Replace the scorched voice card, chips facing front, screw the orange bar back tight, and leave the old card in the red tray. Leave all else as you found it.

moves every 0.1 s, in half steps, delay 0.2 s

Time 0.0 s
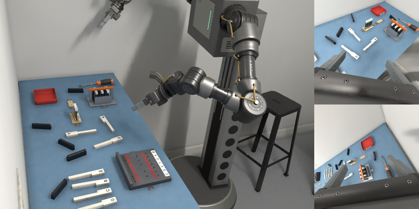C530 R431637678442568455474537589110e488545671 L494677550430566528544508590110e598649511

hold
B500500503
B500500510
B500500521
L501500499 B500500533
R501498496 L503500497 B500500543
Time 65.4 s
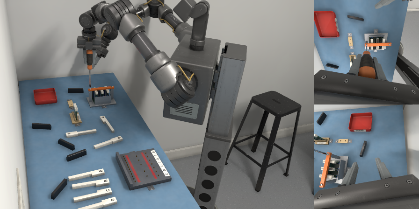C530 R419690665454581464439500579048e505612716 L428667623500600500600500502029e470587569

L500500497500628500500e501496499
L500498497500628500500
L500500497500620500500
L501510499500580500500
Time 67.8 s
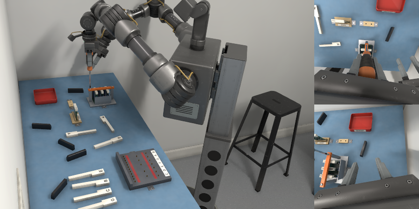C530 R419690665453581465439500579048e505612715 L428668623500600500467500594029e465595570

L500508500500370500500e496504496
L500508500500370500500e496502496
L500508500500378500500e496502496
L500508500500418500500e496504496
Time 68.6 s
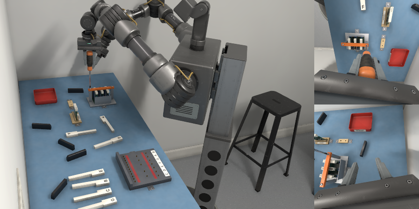C530 R419690665454581465439500579048e505612716 L428668622500600500402500479029e465595569

L499496501
L499486501500508500500
L499486501500548500500
L500490500501592501500
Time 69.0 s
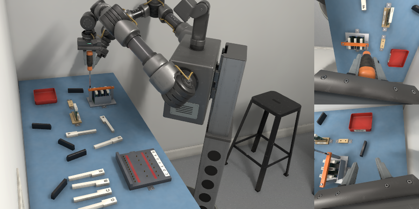C530 R419690665454581465439500579048e505612716 L428668623500600500402500479029e465595570

L501496499500620500500
L499498499500626500500
L499500501500628500500
L499500501500628500500
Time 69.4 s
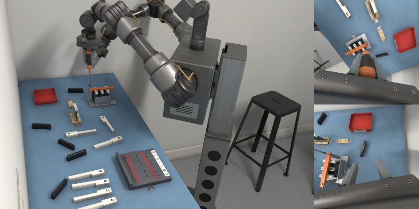C530 R419690665454581465439500579048e505612716 L428666623500600500408500540029e467591569

L501498501500628500500e510488499
L503498500500628500500e501498499
L500498500500626500500e499502499
L500500500500628500500
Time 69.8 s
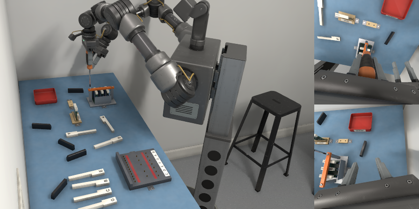C530 R419690665454581464439500579048e505612716 L428666623500600500471500596029e470588569

L501500501500628500500e503498500
L503498500500628500500e499502499
L501498501501628499500e496504499
L500500500500628500500e500500500
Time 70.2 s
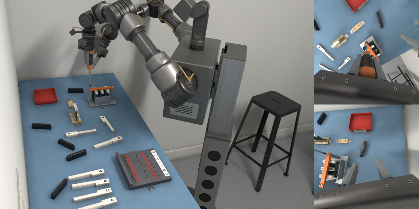C530 R419690665454581464439500579048e505612716 L428667623500600500554500584029e471587569

L501500499500628500500e500498500
L503500500500628500500e500498500
L501498499500626500500e499498499
L501500499500628500500e500500500
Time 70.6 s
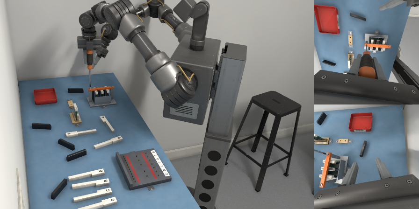C530 R419690665454581464439500579048e505612716 L428667623500600500599500513029e470588569

L501500499500628500500e501498499
L501500499500628500500e503496500
L501498499500628500500
L501500496500622500500
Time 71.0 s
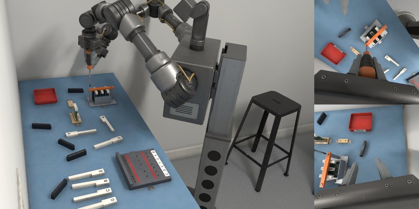C530 R419690665454581465439500579048e505612715 L428667623500600500574500433029e470587569

L501510496500580500500
L501520499500526500500
L499516501500458500500
L499508501500408500500e476528501
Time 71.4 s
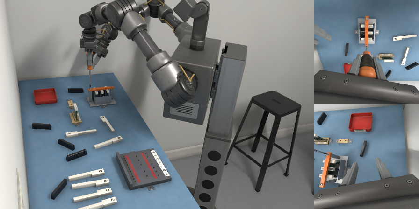C530 R419690665454581465439500579048e505612716 L429668623500600500516500401029e472585568

L499508501500378500500e470536501
L499508501501370499500e470536501
L499508501501370499500
L499508501501370499500
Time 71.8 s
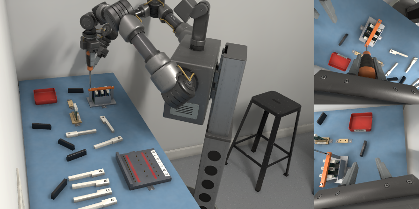C530 R419690665453581465439500579048e505612716 L429668623499600499569500428029e469589569

L500508500501370499500
L500508500501368499500e484518499
L499508501501370499500e492508497
L499508501501370499500e494506500
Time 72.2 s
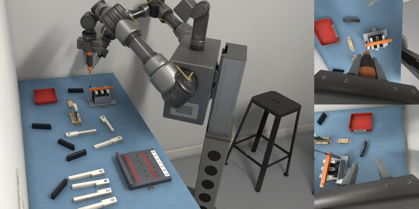C530 R419690665454581465439500579048e505612716 L428668623500600500600501506029e466594570

L499508501500370500500e496504499
L499508501500370500500e496504499
L499508501500370500500e496504499
L500508500500368500500e494506497
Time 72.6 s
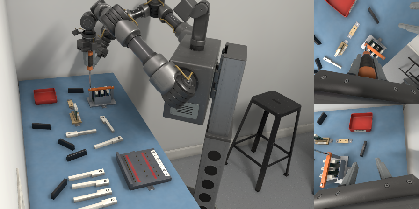C530 R419690665453581465439500579048e505612715 L428668623500600500560500580029e465595570

L500508500500368500500e496504496
L500508500501370499500e494504494
L500508500501370499500e494504497
L500508500500370500500e496502496
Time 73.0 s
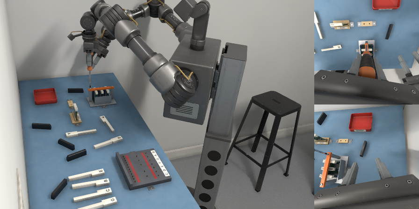C530 R419690665454581465439500579048e505612716 L428668623500600500477500597029e465595570

L500508500500370500500e496502496
L500508500500370500500e496502496
L500508500500368500500e496504496
L500508500500376500500e496504496
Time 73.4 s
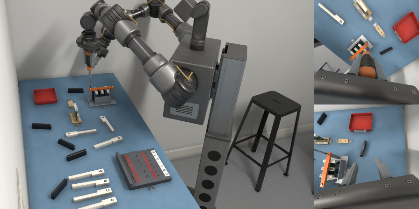C530 R419690665453581465439500579048e505612716 L428668623500600500411500546029e465595570

L500508500500418500500e496504496
hold
hold
hold
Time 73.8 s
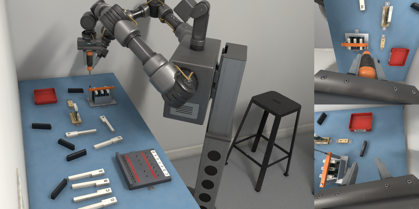C530 R419690665454581465439500579048e505612716 L428668623500600500402500480029e465595569

L503488503500516500500
L507472504500540500500
L514468506500570500500
L523480508501594499500
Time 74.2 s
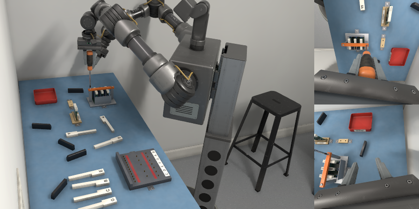C530 R419690665454581465439500579048e505612716 L428667623500600500401500486029e465595569

L524492507500608500500
L523496508500612500500
L521496510500612500500
L524496510500612500500
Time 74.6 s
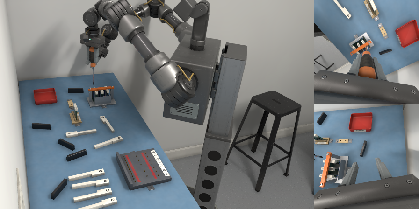C530 R419690665454581465439500579048e505612716 L432664624500600500413500549029e469589569

L523496508500612500500e513486499
L523496508500614500500e506494500
L523496508501612499500e499502501
L523496508500612500500e499504501
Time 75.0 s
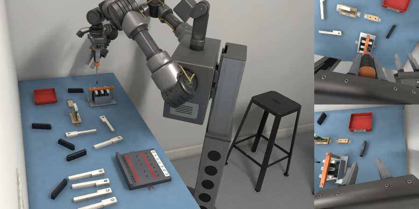C530 R419690665454581464439500579048e505612716 L437663626500600500471500596029e473584569

L523496508500612500500e500504503
L523496508500614500500e501502504
L524496510500614500500e500504506
L524496510500614500500e500504506
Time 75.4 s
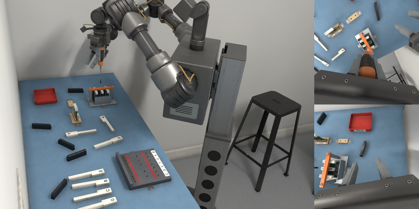C530 R419690665454581464439500579048e505612716 L441662628500600500545500589029e473585569

L523496508500612500500e497506506
L521496507500614500500e499504507
L523496508499614499500e499508507
L523496508499614499500e500508508
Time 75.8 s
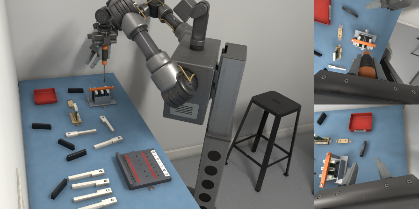C530 R419690665454581464439500579048e505612716 L446662630500600500595500532029e473585570

L524498510500614500500e497512508
L524498510500612500500e497510506
L523496508500606500500e497512508
L520496508499598499500e497514508
